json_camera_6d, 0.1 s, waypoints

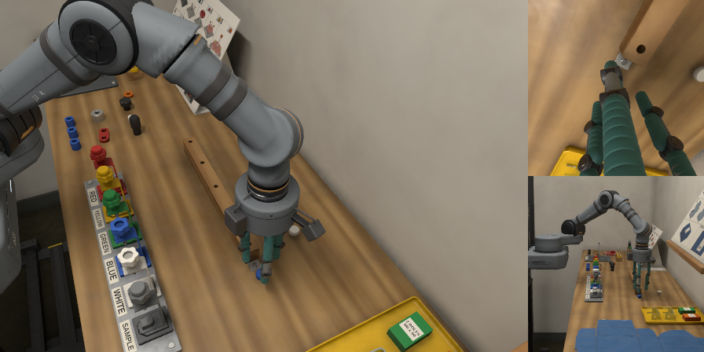R -3 161 728, -4 73 69, -14 -69 71, 50. Base. Camera 672, 4 -73 -69
{"arm": {"position": [-0.003, 0.161, 0.728], "rotation": [-0.990, 0.063, -0.130, -0.137, -0.686, 0.715], "gripper": 0.050}, "base": [0.000, 0.000, 0.000]}

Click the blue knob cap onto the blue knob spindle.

{"arm": {"position": [-0.003, 0.164, 0.731], "rotation": [-0.990, 0.069, -0.126, -0.139, -0.686, 0.714], "gripper": 0.050}, "base": [0.000, 0.000, 0.001]}
